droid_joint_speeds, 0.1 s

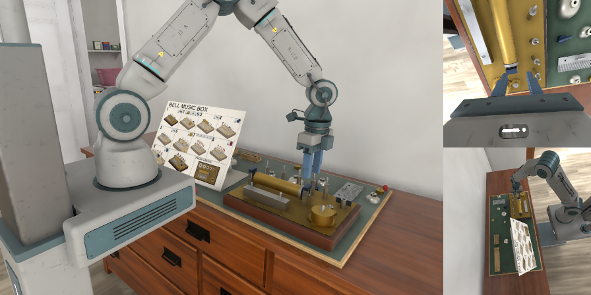R joints 22 38 -22 106 22 41 40, 451 -311 152, 1 1 -100, 99 -12 1, 41. Torso joints 611. Base. Camera -273 -589 462, 72 62 -31, 65 -76 0

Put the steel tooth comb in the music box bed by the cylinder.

[-0.08, 0.35, -0.13, -0.63, 0.36, 0.48, 0.97, 0.63, 0.000, 0.000, 0.000, 0.00]
